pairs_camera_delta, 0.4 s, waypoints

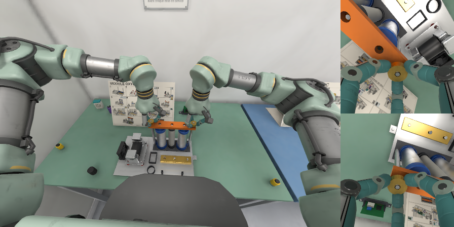R 106 41 516, 0 70 72, -96 -20 19, 21, tips 0 -18 146, 17 10 146, -15 9 145. L -90 34 524, 0 69 72, -25 70 -67, 22, tips 0 19 146, 17 -9 146, -16 -9 146. Base. Camera 1491, 0 -70 -72

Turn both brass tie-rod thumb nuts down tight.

R: position x=+1 y=-1 z=-1 rotation rx=+0.4 ry=-34.7 rz=-35.8 grip=+7 thumb thumb_x=+0 thumb_y=-4 thumb_z=+0 index index_x=+3 index_y=+2 index_z=+0 middle middle_x=-4 middle_y=+2 middle_z=+0 | L: position x=+0 y=+0 z=-1 rotation rx=-0.1 ry=-34.5 rz=-35.9 grip=+8 thumb thumb_x=+0 thumb_y=+4 thumb_z=+0 index index_x=+3 index_y=-2 index_z=+0 middle middle_x=-4 middle_y=-2 middle_z=+0 | base forward=+0 left=+0 turn_left=+0.0
